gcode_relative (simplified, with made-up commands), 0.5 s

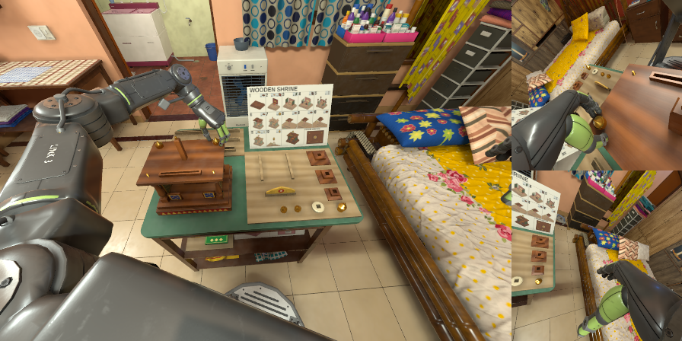R 409 -320 1183, 0 0 -100, 96 -26 0, 96, tips 15 -12 123, 21 106 124, 4 106 125, -13 107 122, -28 104 102. L 535 326 983, -1 2 -100, 7 100 2, 39, tips 15 -20 125, 24 -74 125, 6 -74 125, -10 -42 61, -22 -40 55. Base. Head 18 50. Camera 96 25 1418, 61 20 -77, 31 -95 0

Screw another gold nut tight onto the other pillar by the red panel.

T2 G91 G1 X0.1 Y-0.8 Z1.1 A-0.1 B-0.2 C48.7 S37.7
T2 M100 (ring) 0.1 0.8 2.9
T2 M100 (little) 1.0 -0.2 2.9
